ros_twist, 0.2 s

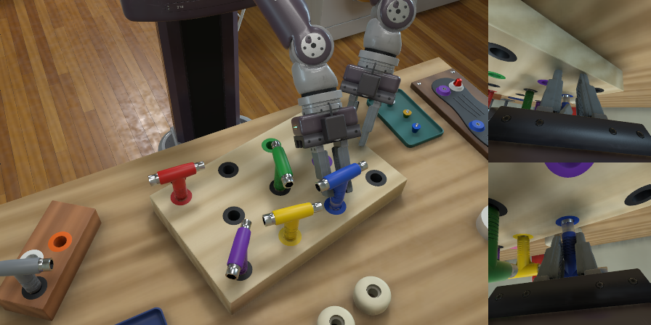R 702 26 87, 71 -4 -70, 4 100 -1, 21. L 593 119 63, 46 -42 -78, 68 74 0, 24. Camera 1090 -256 690, -61 20 -76, 32 95 -1

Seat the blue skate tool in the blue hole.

right_twist: {linear: {x: -0.002, y: 0.003, z: -0.056}, angular: {x: -0.01, y: -0.02, z: 0.00}}
right_gripper: {position: 0.000}
left_twist: {linear: {x: 0.000, y: 0.000, z: 0.000}, angular: {x: 0.00, y: 0.00, z: 0.00}}
left_gripper: {position: 0.024}
